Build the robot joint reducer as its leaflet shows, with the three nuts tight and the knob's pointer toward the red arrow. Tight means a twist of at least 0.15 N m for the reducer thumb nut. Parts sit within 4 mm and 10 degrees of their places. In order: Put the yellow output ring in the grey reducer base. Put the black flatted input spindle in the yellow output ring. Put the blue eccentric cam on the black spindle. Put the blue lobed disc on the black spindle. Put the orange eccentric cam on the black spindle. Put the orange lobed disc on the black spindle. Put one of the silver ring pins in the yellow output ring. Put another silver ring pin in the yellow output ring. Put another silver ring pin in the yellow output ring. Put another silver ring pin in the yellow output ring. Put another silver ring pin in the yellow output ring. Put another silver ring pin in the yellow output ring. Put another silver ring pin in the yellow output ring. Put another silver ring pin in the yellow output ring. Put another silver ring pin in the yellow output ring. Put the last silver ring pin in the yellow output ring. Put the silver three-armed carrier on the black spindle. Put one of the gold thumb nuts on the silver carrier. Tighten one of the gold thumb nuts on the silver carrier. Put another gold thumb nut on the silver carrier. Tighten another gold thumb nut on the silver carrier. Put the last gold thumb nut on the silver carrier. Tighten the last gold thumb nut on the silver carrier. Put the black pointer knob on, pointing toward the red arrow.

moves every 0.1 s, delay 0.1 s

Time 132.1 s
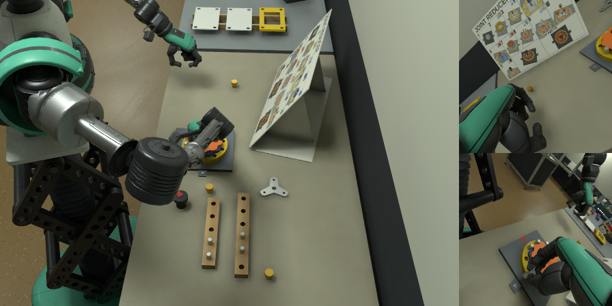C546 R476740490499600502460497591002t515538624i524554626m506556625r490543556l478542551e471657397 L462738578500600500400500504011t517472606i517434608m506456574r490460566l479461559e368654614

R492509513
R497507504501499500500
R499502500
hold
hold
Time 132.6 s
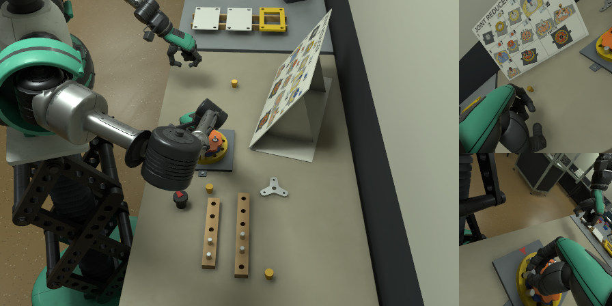C546 R473743495499600503455497589002t515538624i524554626m506556625r490543556l478542551e472659401 L462738577500600500400500504011t517472606i517434608m506456574r490460566l479461559e368654614

R500502501
R499505503
R499506502
R500506501
R501505500
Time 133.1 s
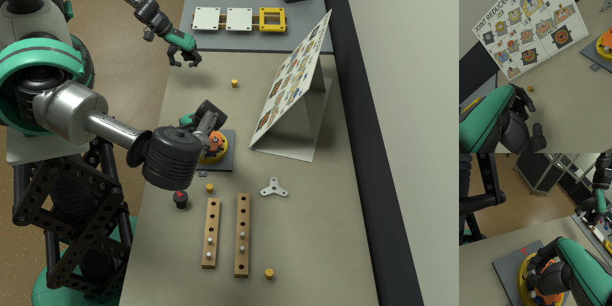C546 R472745496498600503455497589002t515538624i524554626m506556625r490543556l478542551e473660402 L462738578500600500400500504011t517472606i517434608m506456574r490460566l479461559e368654614

R501504500
R500503500
hold
hold
Rt500507498i499495498m500496498
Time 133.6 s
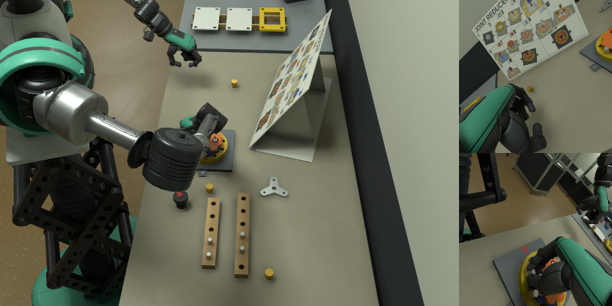C546 R473747496498600503455497589002t515538624i524554626m506556625r490543556l478542551e473661402 L462738578500600500400500504011t517472606i517434608m506456574r490460566l479461559e368654614

Rt500502499i500498499m500499499
Rt500499500i500501500m500501500
Rt500499500i500502500
Rt500498500i500502500m500502500
Rt500498500i500503500m500503500
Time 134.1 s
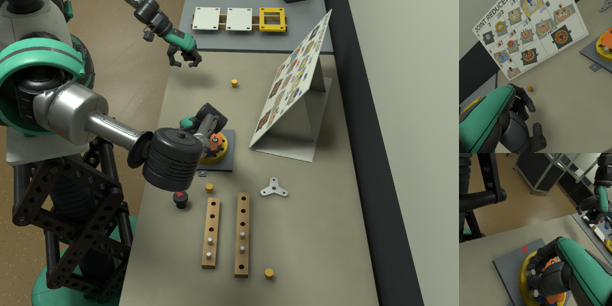C546 R473747496499600503455497589005t515536624i524556626m506557625r490543556l478542551e473661402 L462738578500600500400500504011t517472606i517434608m506456574r490460566l479461559e368654614

Rt500497500i500504500m500505500
Ri499503500m500505500
Rt500499500
Rm500501500
R500499500m500499500
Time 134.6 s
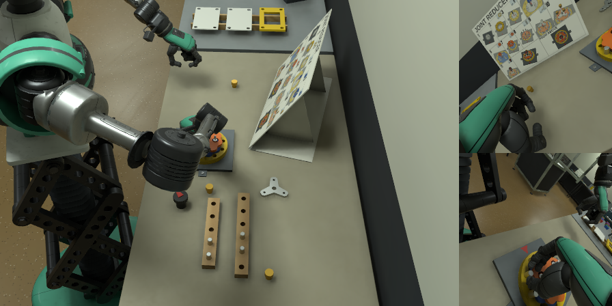C546 R473747496498600503455497589013t515533624i523560625m506563625r490543556l478542551e473661402 L462738578500600500400500504011t517472606i517434608m506456574r490460566l479461559e368654614

R500495500
R500490500i500502500r500498502l500499502
R500488500t500499500r500499504l500499503
R501489498500501500500t500498500i500503500m500501500r500498507l501498506
R504492492500503500500r500499506l500499504
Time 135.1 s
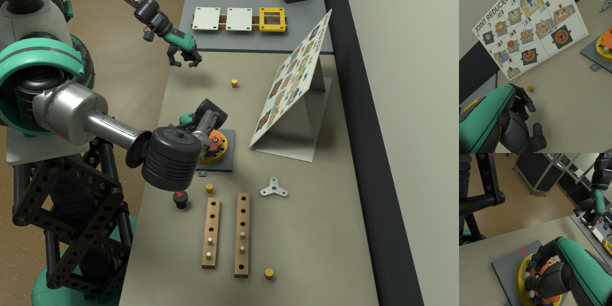C546 R473742496499600503456497590014t515532624i523562625m506562625r490541560l478540554e472659401 L462738578500600500400500504011t517472606i517434608m506456574r490460566l479461559e368654614

R508495483500506500500r500500504l500500502e492493485
R516498468500511500500r500500502l500500502e484493474
R521501457500515500500r500500502
R523503451500517500500
R524503450500518500500r500500502l501500502
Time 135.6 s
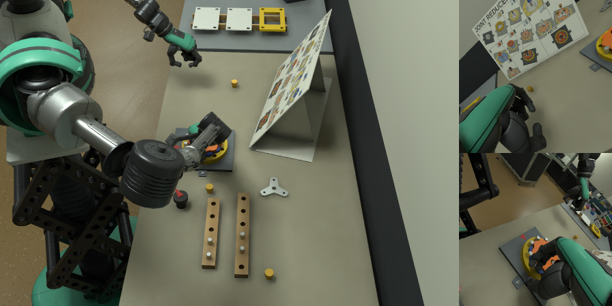C546 R481742478500600504476496597016t515531624i523563625m506563625r490541565l478540558e462657385 L462738578500600500400500504011t517472606i517434608m506456574r490460566l479461559e368654614

R525502450499518500500r500499501
R525502450499518500500
R525503450499518500500
R525503449500518500500l500499500
R525503450500518500500
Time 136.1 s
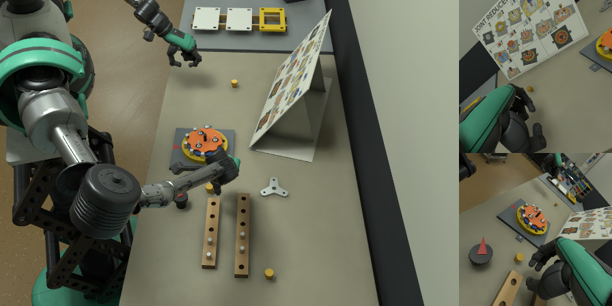C546 R495743450500600503510497599016t515531624i523563625m506563625r490540566l479539559e445656372 L462738578500600500400500504011t517472606i517434608m506456574r490460566l479461559e368654614

R525503450499518500500
R525502451499517500500
R524502454500516500500
R518504464500513500500
R511505476499509500500
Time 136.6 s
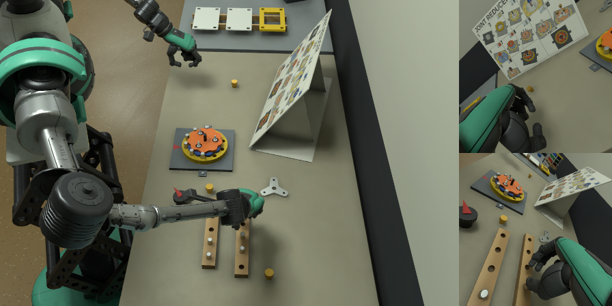C546 R507744426501600503539496592016t515531624i523563625m506563625r490540566l479539559e437654368 L462738578500600500400500504011t517472606i517434608m506456574r490460566l479461559e368654614

R506503488
hold
hold
hold
hold
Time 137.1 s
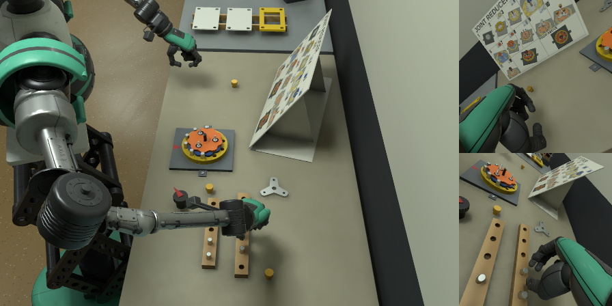C546 R508745423501600502542497591016t515531624i523563625m506563625r490540566l479539559e437654368 L462738578500600500400500504011t517472606i517434608m506456574r490460566l479461559e368654614

R498505503
R497510505t500502500i501497500m500498500
R498512505t500505500i501495500m500496500
R499511502i500495500m500496500
R499507500t500504500i500494500m500496500
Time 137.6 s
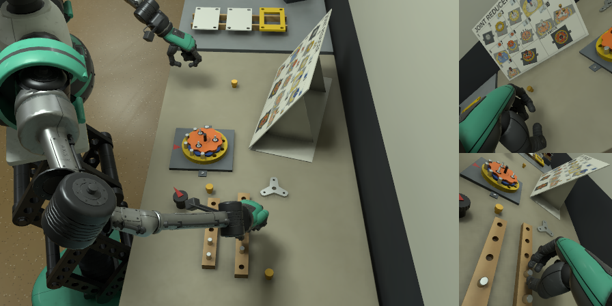C546 R508749424501600503542497591011t515534624i524560626m506560625r490540566l479539559e439655369 L462738578500600500400500504011t517472606i517434608m506456574r490460566l479461559e368654614

Rt500504500i500494500m500496500
Rt500504500i500498500m500496500
Rt500499500i499500499m500495500
Rt501504498i499496498m500499499
Rt501509497i499493498m500498498r500501498l500501498
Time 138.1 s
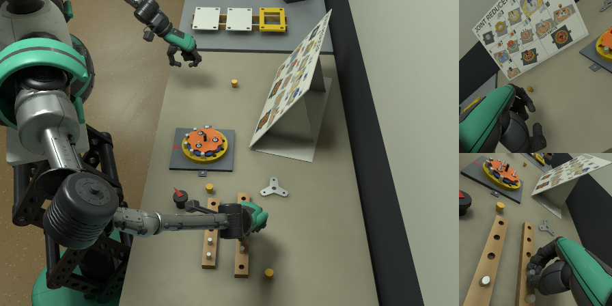C546 R508750424501600502542497591005t515535625i524557626m506555626r490540566l479539559e439656369 L462738578500600500400500504011t517472606i517434608m506456574r490460566l479461559e368654614

Ri499494499r500500497l501500497
R500496500r500500497l501501497
R500492500m500497499r500500497l501501497
R501487500r500500497
R500485501r500500497l500500498
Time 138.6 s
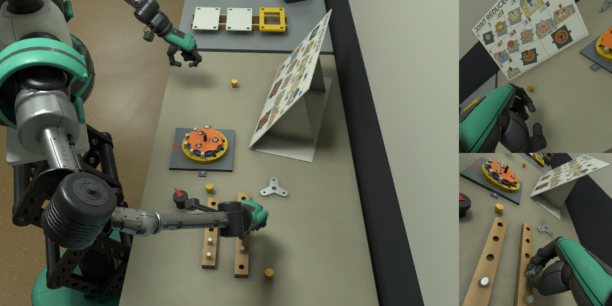C546 R508747424501600502542497591003t514537624i524555626m506556625r490540561l479540555e438655368 L462738578500600500400500504011t517472606i517434608m506456574r490460566l479461559e368654614

R498487509m500497498r500500497l500500498
R497490518l500500498
R495492532r500501498l500501498
R493493543r500501498l500501498
R491493550t502508497
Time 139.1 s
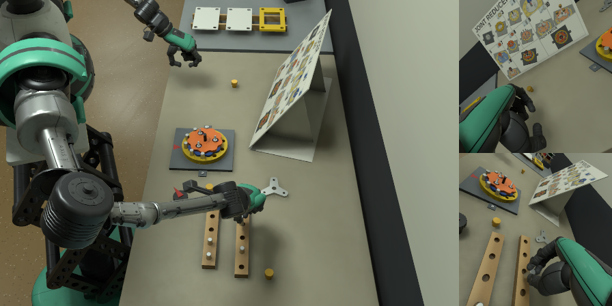C546 R506743434501600502542497591003t514537624i524555626m506556625r490541558l479541552e438655368 L462738577500600500400500504011t517472606i517434608m506456574r490460566l479461559e368654614

R491493552
R491493552501499499500r499501499l500501499
R490493552e525502516
R490493552
R491492552500500500500t501509498i499494498r500502499
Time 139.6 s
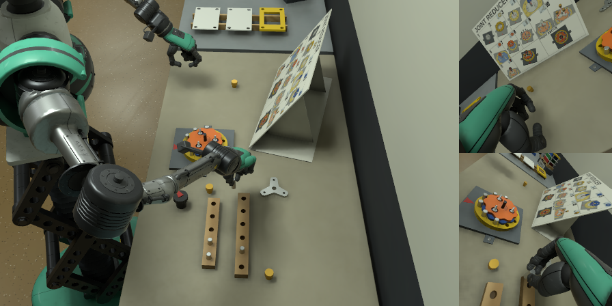C546 R501739465502600503541497591003t515538624i524555626m506556624r490542556l478542551e452657377 L462738577500600500400500504011t517472606i517434608m506456574r490460566l479461559e368654614

R490493551
R490493552
R491493552t502509497m500496499e528506531
R491494551500499500500e528505536
R491495551t502510496i498493497m499495498
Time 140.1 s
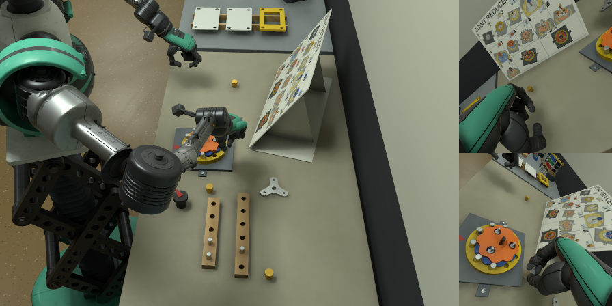C546 R496736493501600502541498591002t515538624i525555626m506556625r490543556l478542550e467660393 L462738577500600500400500504011t517472606i517434608m506456574r490460566l479461559e368654614

R491498551
R491507548501500499500
R492514543
R494518528
R497516514e503509516
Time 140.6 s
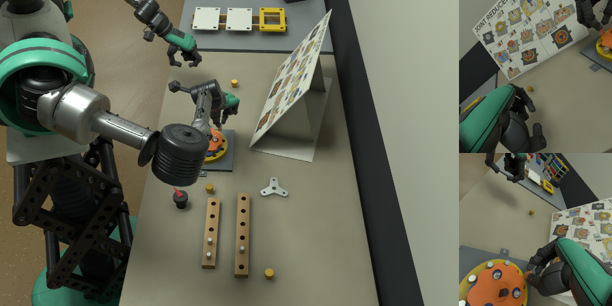C546 R492740517501600502540497592002t514538624i525555625m505555624r490543556l478542550e476668413 L462738578500600500400500504011t517472606i517434608m506456574r490460566l479461559e368654614

R499510504
hold
R500501499
hold
R499500500501499500500
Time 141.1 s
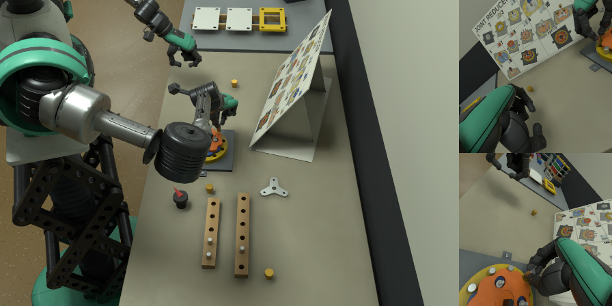C546 R492743518502600503540497592002t514538624i525555625m505555624r490543556l478542550e476669414 L462738577500600500400500504011t517472606i517434608m506456574r490460566l479461559e368654614

R497502497504499501500
R496505494506500502500
R497505495
R498505498502500500500
R499505500501500500500
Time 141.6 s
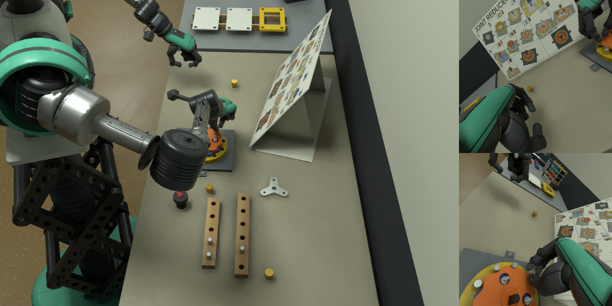C546 R490745516500600509540492591002t514538624i525555625m505555624r490543556l478542550e474671411 L462738577500600500400500504011t517472606i517434608m506456574r490460566l479461559e368654614

R500506500
hold
hold
hold
Rt501505499i499496499m500498499
Rt499500500i500499500m500499500
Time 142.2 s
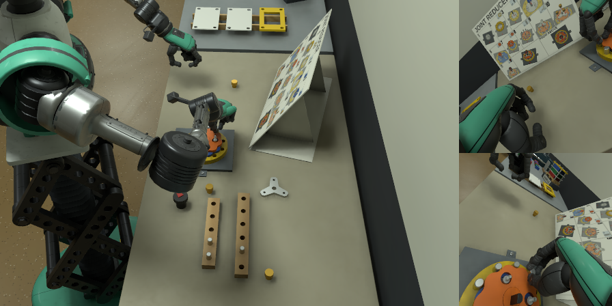C546 R490746516500600509540492591002t515538624i525555626m505555624r490543556l478542550e474672411 L462738578500600500400500504011t517472606i517434608m506456574r490460566l479461559e368654614

Rt500499500i500501500m500501500
Rt500498500i500502500m500502500
R500501500t500498500i500502500m500503500
Rt500497500i500503500m500503500
Rt500496500i500503499m500503500
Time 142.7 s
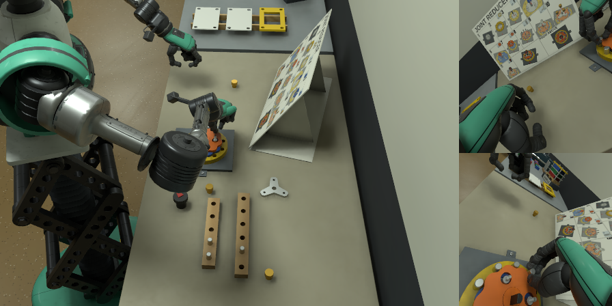C546 R490746516500600509540492591006t514537624i525558626m505558625r490543556l478542550e474672411 L462738578500600500400500504011t517472606i517434608m506456574r490460566l479461559e368654614

Rt500496500m500501500
Rt500496500i500501500
hold
R500498500t500497501
R500493500
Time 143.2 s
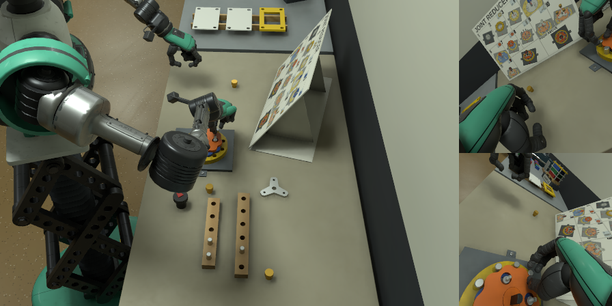C546 R490746516500600509540492591011t514533623i525560626m505560625r490543556l478542550e474672411 L462738578500600500400500504011t517472606i517434608m506456574r490460566l479461559e368654614

R500489500t500499501i500501500r500499501l500499501
R500488500t501501500i499502500m500501500r500499502l501497503
R500488496t501500500i499503500m501503500r500498506l500499504
R500487489r500499504l501498504
R500490477499499500500r500499507l501499505
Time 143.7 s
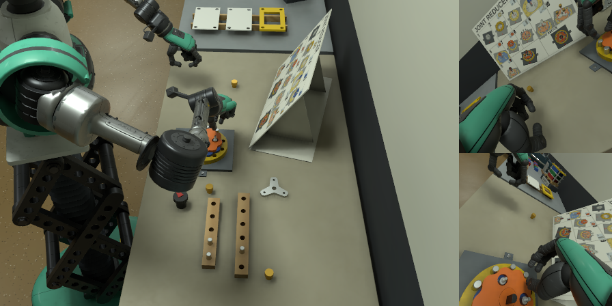C546 R490740514500600509540491591016t515532624i524563626m506562625r490541560l478540554e474669408 L462738578500600500400500504011t517472606i517434608m506456574r490460566l479461559e368654614

R500495463499498500500r500499505
R500499453499498500500r500499504l500500503e483484462
R499501448499498500500
R499503447499497500500r500500501l500500501
R499504447
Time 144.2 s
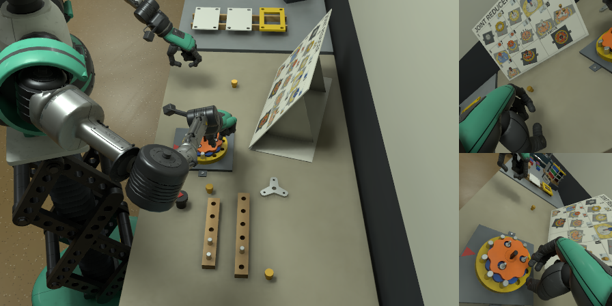C546 R490739490501600508536493593016t515532624i524563626m506563625r490540566l479539559e463661388 L462738577500600500400500504011t517472606i517434608m506456574r490460566l479461559e368654613

R499503448499498501500
R499504448498497501500l500500501
R500504447498497500500
R499504447
R499503447499498500500
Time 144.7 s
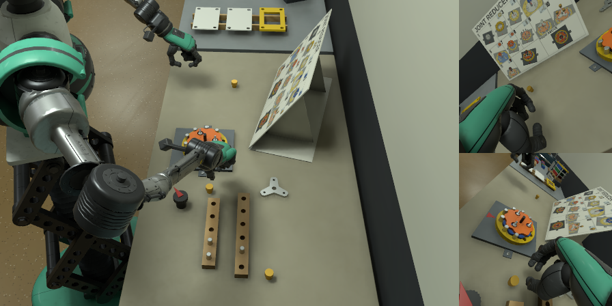C546 R489741462501600506533494594016t515532624i524563626m506563625r490540566l478539560e445656372 L462738578500600500400500504011t517472606i517434608m506456574r490460566l479461559e368654614

R500504447498497500500
R500504447498497500500
R500504448499497500500
R500503449499497500500
R499503450e476498494
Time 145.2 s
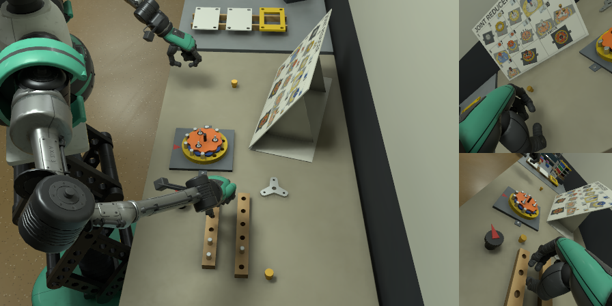C546 R489743436501600504529495596016t515532624i524563626m506563625r490540566l478539560e431653365 L462738578500600500400500504011t517472606i517434608m506456574r490460566l479461559e368654614

R499504457499498500500e481501495 Le499502499
R500506470e489502498
R501504483499499500500
R500503493
hold
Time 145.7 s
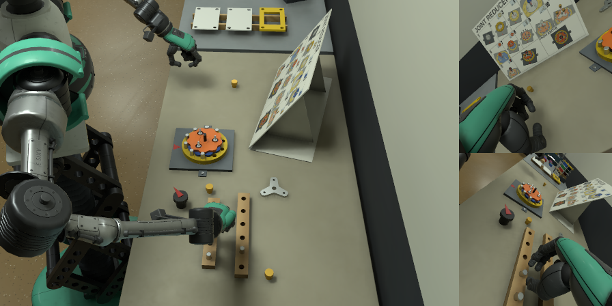C546 R489745419501600503526496596016t515531624i524563626m506563625r490540566l478539560e422653363 L462738577500600500400500504011t517472606i517434608m506456574r490460566l479461559e368655613

hold
hold
R498505502
R496510504t500502501i500496500m500498501
R497512503t500504501i500494500m500496501
R499511501t500505500i500494500m500495500
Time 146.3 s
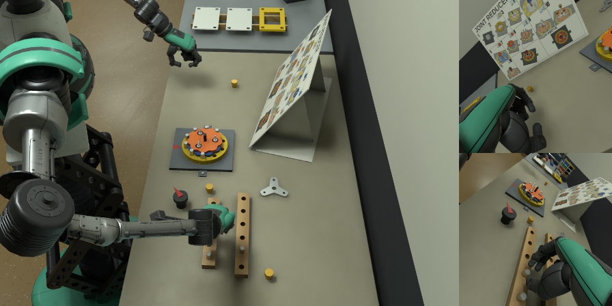C546 R488748420501600503526497596014t515532625i524561626m506562626r490540566l478539560e424653364 L462738577500600500400500504011t517472606i517434608m506456574r490460566l479461559e368655613

R500507500t500506500i500494500m500494500
Rt500506500i500494500m500494500
Rt500501500i499498500m500494500
Rt500505498i499497498m500498498
Rt501510496i498496497m500498497r500500498l501501498
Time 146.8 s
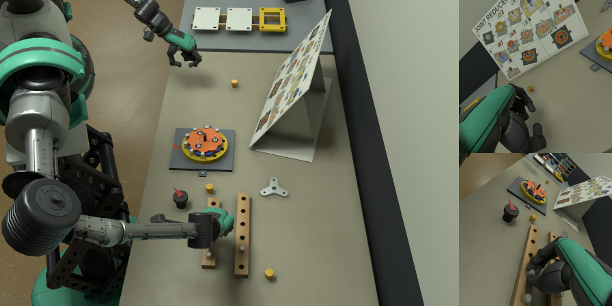C546 R488750420501600503526497596005t515535626i524555626m507555627r490540566l478539560e425653364 L462738578500600500400500504011t517472606i517434608m506456574r490460566l479461559e368655613

R500500500t501515495i499494498m499496497r500500497
R500499500t501513496l501500497
R500495501t501511496i498493498r500500497l501500497
R500491501i498493497m500494497r500500497
R500488500r500500497l500500498
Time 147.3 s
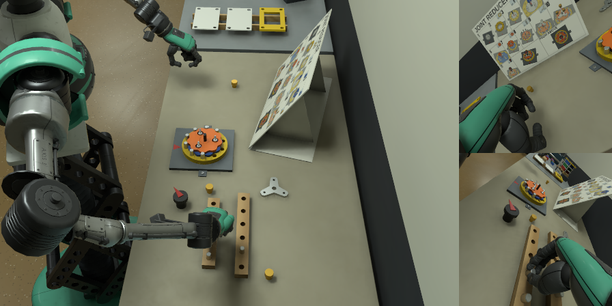C546 R488749420501600503526497596002t515539624i524555626m506557626r490540562l479539556e424653364 L462738578500600500400500504011t517472606i517434608m506456574r490460566l479461559e368655613

R500486501r500500497l500500498
R501487510
R502490521r500501497l500501498
R504494535
R505495547500499500500
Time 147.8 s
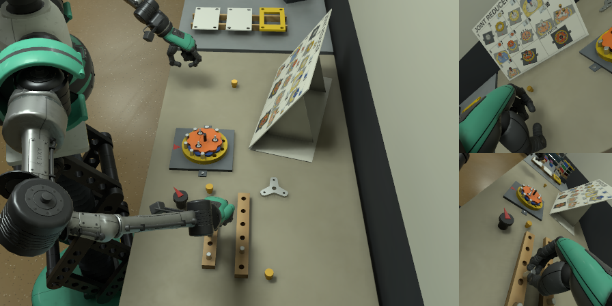C546 R488743426501600503526497596002t515538624i524554625m506556625r490540558l479540553e426653364 L462738577500600500400500504011t517472606i517434608m506456574r490460566l479461559e368655613

R505495554r499501499l500501498
R505496555
R505496556
R505495556500499500500i499495498r500501499
R505495555e541502525
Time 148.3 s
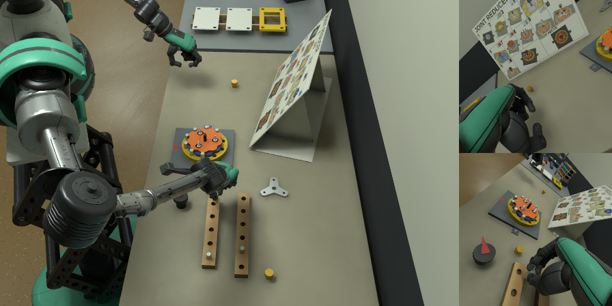C546 R491741455501600503525497597002t515538624i524554625m506556625r490542557l478541551e445656372 L462738578500600500400500504011t517472606i517434608m506456574r490460566l479461559e368655613

R505496555
R506495555
R505496555
R505496555501500499500
R505496555
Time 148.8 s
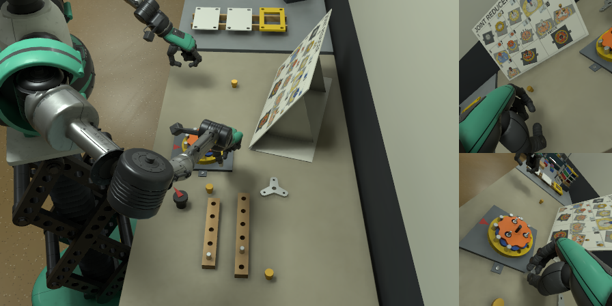C546 R494739485500600503524497597001t515538624i525554625m506556625r490542556l478541551e466658391 L462738578500600500400500504011t517472606i517434608m506456574r490460566l479461559e368655613

R505499553500499500500e527505544
R505502549e522505542
R503508535e514507532
R501514518e506509518
R501510505e502506507
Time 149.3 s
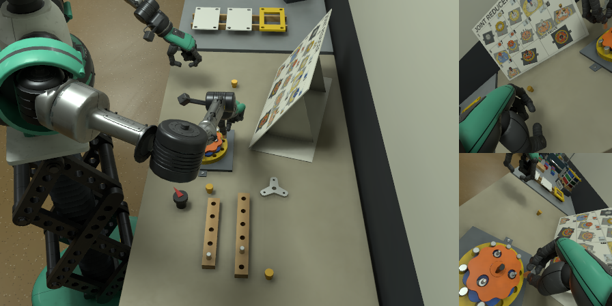C546 R496741510500600502523498597001t515538624i525554625m506556625r490542556l478541551e476662410 L462738578500600500400500504011t517472606i517434608m506456574r490460566l479461559e368655613

R501503500501500499500
hold
hold
R497502499
R495504499
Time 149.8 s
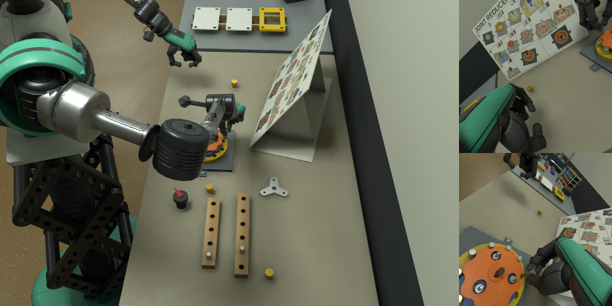C546 R497743510501600503523497597001t515538624i525554625m506556625r490542556l478541551e476662410 L462738578500600500400500504011t517472606i517434608m506456574r490460566l479461559e368655613

R496505499
R498505499
R499506499
R499505500
R500503500
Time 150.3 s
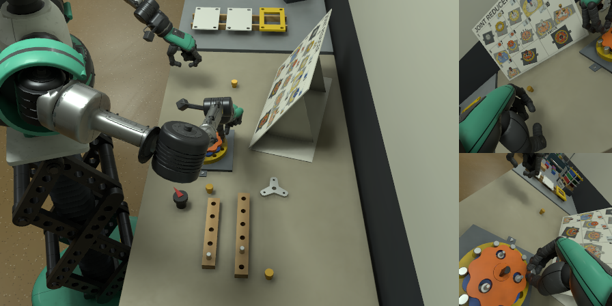C546 R495746510501600503523497597001t515538624i525554625m506556625r490542556l478541551e476664410 L462738578500600500400500504011t517472606i517434608m506456574r490460566l479461559e368655613

hold
hold
Rt500507498i498497499m500495498
Rt500502499i499499499m500498499
Rt500499500i500501500m500501500
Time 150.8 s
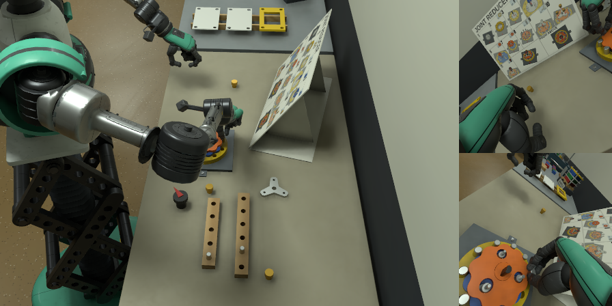C546 R495746510501600503523497597002t515538624i524554625m506557625r490542556l478541551e476664410 L462738578500600500400500504011t517472606i517434608m506456574r490460566l479461559e368655613

Rt500499500m500501500
Rt500498500i500502500m500502500
Rt500497500i500502500m500502500
Rt500496500i500503500m500503500
Rt500496500i500503499m500503499
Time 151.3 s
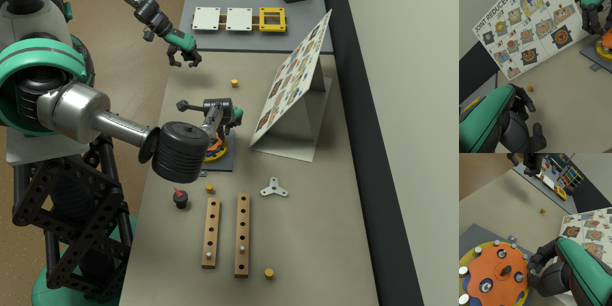C546 R495746510501600503523497597007t515536624i525557625m506560626r490542556l478541551e476664410 L462738578500600500400500504011t517472606i517434608m506456574r490460566l479461559e368655613

Rt500496501i500502500m500501500
Rt500497500
hold
R500496500
R500491500
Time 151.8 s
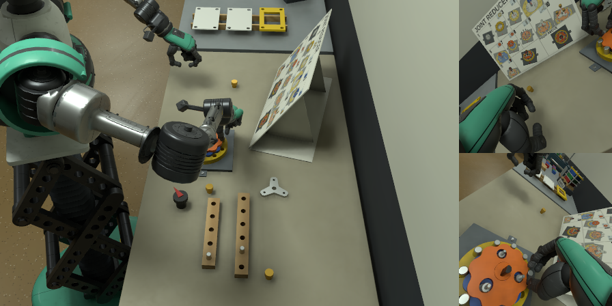C546 R495746510501600503523497597013t515532624i525560625m506561626r490542556l478541551e476664410 L462738578500600500400500504011t517472606i517434608m506456574r490460566l479461559e368655613

R500488500t500500501i500501500r500499502l500499501
R500488499t500499501i500503500m500502500r500499504l500499503
R501491493500501500500i499503500l501497504
R502494483r500499506l501499506
R504498468500502500500l500500504
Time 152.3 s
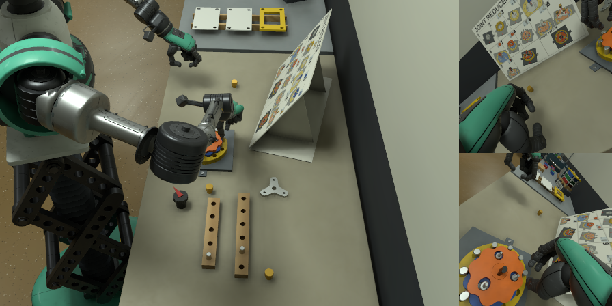C546 R496741506501600503524497597016t515531624i524563625m506563626r490541561l479539555e474661405 L462738578500600500400500504011t517472606i517434608m506456574r490460566l479461559e368655613

R506501456500503500500r500499504l500500502e484491467
R507502450500503501500r500500502l500500502
R507501448500503501500r500500502
R507502448500503500500
R507502448499503500500
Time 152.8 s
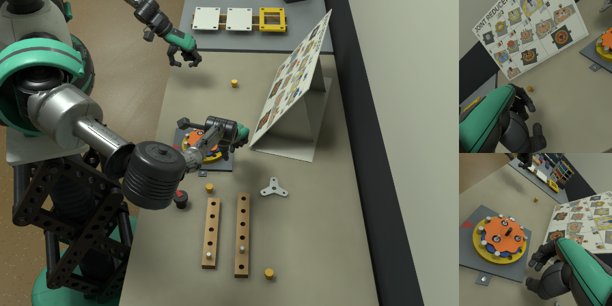C546 R499741480502600504529496596017t515531625i524563625m506563626r490540566l478539559e462658386 L462738577500600500400500504011t517472606i517434608m506456574r490460566l479461559e368655613

R507502448499503501500
R507502448500503501500
R507502448500503500500
R507502447499503500500
R508502447499503500500
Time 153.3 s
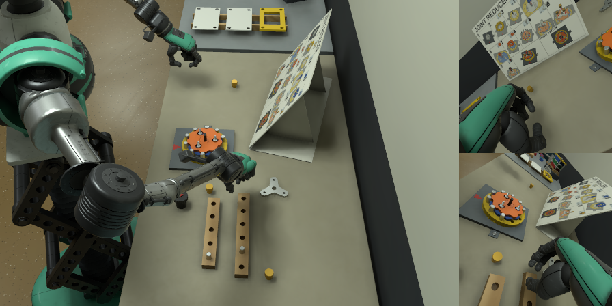C546 R503743452502600503535497594017t515531625i524563625m506563626r490540566l478539559e446656373 L462738578500600500400500504011t517472606i517434608m506456574r490460566l479461559e368655613

R508502448500503500500
R507503448500503501500
R507502448500503501500
R507502449499503500500
R507502453499503500500
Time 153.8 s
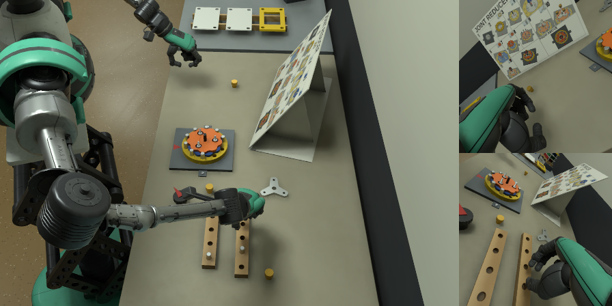C546 R506743426501600503540497592017t515531625i524563625m506563626r490540566l478539559e437654368 L462738578500600500400500504011t517472606i517434608m506456574r490460566l479461559e368655613

R505503464
R503504477500501500500
R501504489
hold
R500500500
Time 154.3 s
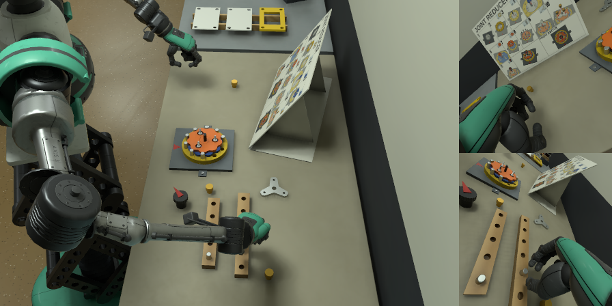C546 R508745412502600503542497590017t515531625i524563625m506563626r490540566l478539559e433653366 L462738578500600500400500504011t517472606i517434608m506456574r490460566l479461559e368655613

hold
R500500501
R499505503
R498510505t500503500i500498500m500497500
R498512504t500506500i500496500m500494500
R499511501i500496500
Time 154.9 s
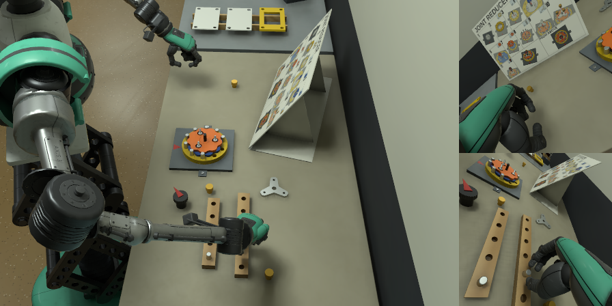C546 R507749414502600503542497591012t515533625i524561625m506560626r490540566l478539559e435654367 L462738578500600500400500504011t517472606i517434608m506456574r490460566l479461559e368655613

R499506500t500505500i500495500m500494500
Rt500505500i500495500m500494500
Rt500501500i500501500m500494500
R500500500t501504499i500498500m500499499
Rt501509497i499496499m500498498r500500499l501500499
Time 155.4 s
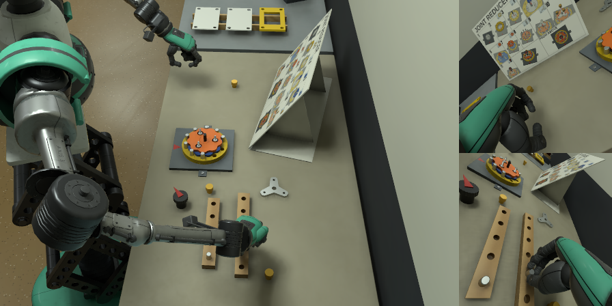C546 R507750414502600503542497591005t515536625i524559626m506554626r490540566l478539559e436655367 L462738578500600500400500504011t517472606i517434608m506456574r490460566l479461559e368655613

Rt501510496i499495498r500500497l501500497
Ri499495498m500497498
R500496500t501509497i499493497m500496498r500500497
R500491500t501508498r500500497l500500498
R500487500m500497499l500500498
